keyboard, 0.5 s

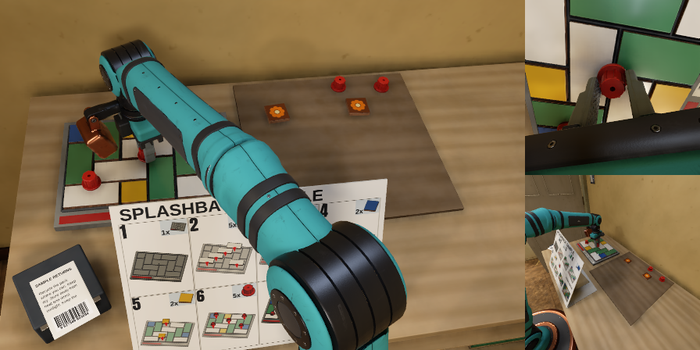R -192 830 661, 0 100 0, 51 0 -86, 32. Base. Camera 884, 5 81 59, 100 -6 0

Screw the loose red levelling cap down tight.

> q59
